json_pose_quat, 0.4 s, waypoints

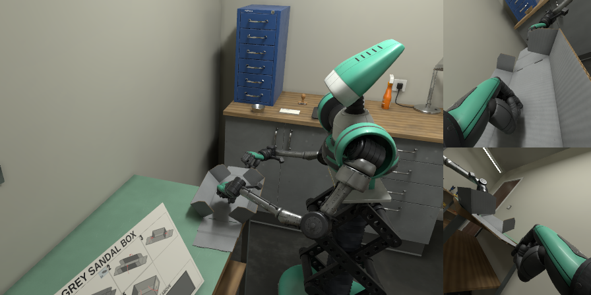R 439 -333 -4, 57 58 -58, 39 43 81, 0, tips 21 44 81, 18 45 124, 6 43 74, -10 40 66, -22 39 60. L 502 2 15, 8 -23 -97, -30 92 -24, 0, tips 21 -44 80, 18 -46 124, 7 -43 75, -10 -41 66, -22 -39 60. Base. Camera 438 1374 926, 7 -90 -43, -100 -8 2
{"right": {"position": [0.439, -0.333, -0.004], "rotation": [0.176, 0.328, 0.826, 0.423], "gripper": 0.000, "thumb": [0.021, 0.044, 0.081], "index": [0.018, 0.045, 0.124], "middle": [0.006, 0.043, 0.074], "ring": [-0.010, 0.040, 0.066], "little": [-0.022, 0.039, 0.060]}, "left": {"position": [0.502, 0.002, 0.015], "rotation": [0.024, -0.154, 0.981, -0.119], "gripper": 0.000, "thumb": [0.021, -0.044, 0.080], "index": [0.018, -0.046, 0.124], "middle": [0.007, -0.043, 0.075], "ring": [-0.010, -0.041, 0.066], "little": [-0.022, -0.039, 0.060]}, "base": [0.000, 0.000, 0.000]}

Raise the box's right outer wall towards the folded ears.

{"right": {"position": [0.444, -0.301, 0.053], "rotation": [0.153, 0.336, 0.848, 0.379], "index": [0.017, 0.049, 0.125], "middle": [0.006, 0.043, 0.075]}, "left": {"position": [0.502, 0.003, 0.002], "rotation": [0.021, -0.155, 0.981, -0.112], "thumb": [0.021, -0.044, 0.081], "index": [0.016, -0.054, 0.126], "ring": [-0.009, -0.040, 0.067]}}
